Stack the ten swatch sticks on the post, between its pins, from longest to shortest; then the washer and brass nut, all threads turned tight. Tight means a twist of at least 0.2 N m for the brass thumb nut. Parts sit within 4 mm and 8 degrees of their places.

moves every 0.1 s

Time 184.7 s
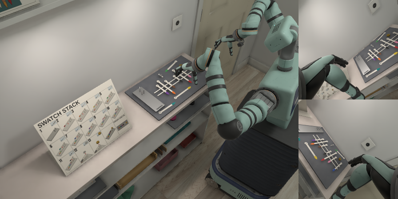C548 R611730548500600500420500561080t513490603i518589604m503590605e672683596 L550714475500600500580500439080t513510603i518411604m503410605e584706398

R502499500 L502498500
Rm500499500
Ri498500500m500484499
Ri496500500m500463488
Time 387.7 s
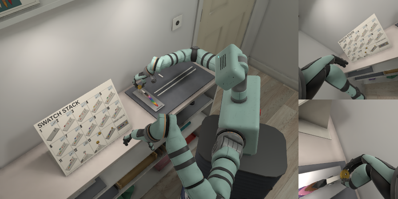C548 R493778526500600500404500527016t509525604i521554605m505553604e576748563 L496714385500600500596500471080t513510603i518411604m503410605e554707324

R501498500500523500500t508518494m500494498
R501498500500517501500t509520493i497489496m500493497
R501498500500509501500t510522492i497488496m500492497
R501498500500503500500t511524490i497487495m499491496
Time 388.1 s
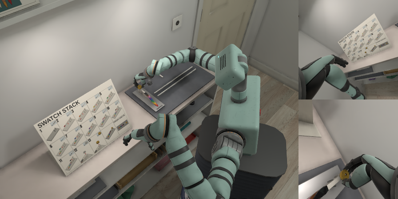C548 R493778526500600500411500546015t507526604i520553605m505553605e572746561 L496714385500600500596500471080t513510603i518411604m503410605e554707324

Rt512525490m499490496
Rt513525490
Rt510518494i498490497m500493497
Rt503505499i499497499m500498499
Rt500499500i500501500m500501500
Rt500499500i500502500m500502500
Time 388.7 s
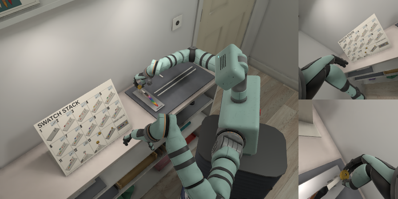C548 R492778526500600500411500546017t506524604i521554605m505554605e572746561 L496714385500600500596500471080t513510603i518411604m503410605e554707324

R502498500500501500500t501498500i500502500m500502500
Rt501498500i500502500m500503500
Rt502493500i500506500m500506500
Rt504494500
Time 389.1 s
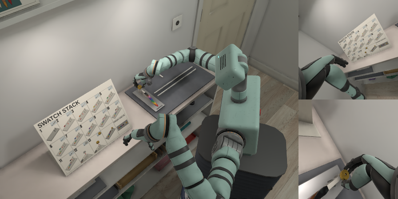C548 R493778526500600500411500546026t507520604i521559605m505558605e572746561 L496714385500600500596500471080t513510603i518411604m503410605e554707324

Rt505495501
hold
hold
R501487500t502498500i499503500m500503500
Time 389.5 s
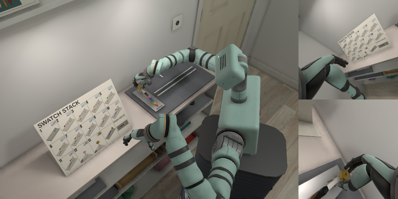C548 R493777526500600500411500546032t511517605i521562605m505561605e572746561 L496714385500600500596500471080t513510603i518411604m503410605e554707324

R502474499i499502500
R508466493t501495500i500505500m500506501
R514461487t500498500i500501500m500502501
R519458481t500495500i500505500m500505500
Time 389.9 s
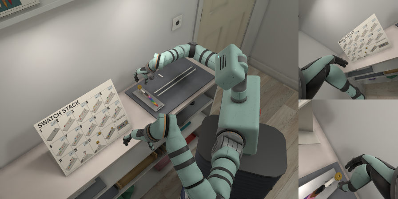C548 R496762522500600500411500546039t512513605i520565605m505566606e570738562 L496714385500600500596500471080t513510603i518411604m503410605e554707324

R523457477t500498500i500502500m500502500
R522462479t500495500i500505500m500505500
R517471483
R510483491
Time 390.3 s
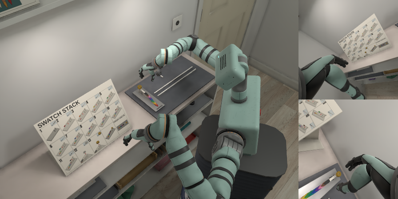C548 R504748513499600500411499546048t512509605i520570606m505570606e569725561 L496714384500600500596500471080t513510603i518411604m503410605e554707324

hold
hold
hold
hold
